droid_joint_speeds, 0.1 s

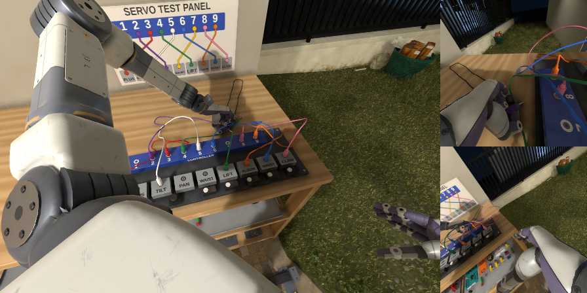R joints 14 67 -25 128 -91 40 -129, 425 -143 106, -21 82 -53, 98 15 -15, 96, tips 15 -12 123, 21 106 124, 4 106 125, -13 107 122, -28 104 102. L joints -55 123 6 95 37 18 98, 530 362 -3, -5 -47 -88, -99 11 0, 10, tips 17 -29 106, 17 -65 108, 6 -44 74, -10 -40 66, -21 -39 60. Torso joints 617. Base. Head 40 50. Camera 108 48 524, 49 41 -77, 64 -77 0

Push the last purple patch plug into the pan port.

[-0.01, 0.00, 0.01, -0.02, 0.03, 0.00, -0.03, 0.00, 0.000, 0.000, 0.000, 0.000, 0.000, 0.000, 0.000, 0.000, 0.000, 0.000, 0.000, 0.000, 0.000, 0.000, 0.000, 0.02, -0.20, 0.13, 0.16, 0.10, -0.37, -0.06, 0.87, 0.000, 0.000, 0.000, 0.000, 0.000, 0.000, 0.000, 0.000, 0.000, 0.000, 0.000, 0.000, 0.000, 0.000, 0.000, 0.000, 0.000, 0.000, 0.00, 0.00, 0.00]
